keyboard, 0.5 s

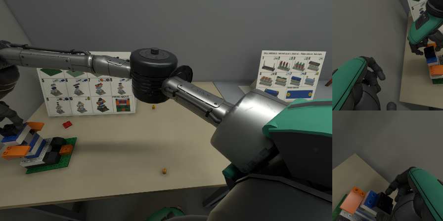R -446 313 230, 1 100 0, -97 1 -22, 22, tips 15 21 124, 15 73 125, 7 44 73, -10 39 64, -21 39 58. L -478 192 70, 1 100 0, 63 -1 -78, 28, tips 16 -17 107, 16 -76 108, 6 -44 75, -10 -40 66, -21 -38 60. Base. Head -34 40. Camera 489, 3 69 72, 100 -5 0

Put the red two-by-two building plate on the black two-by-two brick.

R> d64 r40 w34 e9 x1 ring 0 1 2 L> d7 r9 w13 q1 x1 little 0 -1 0
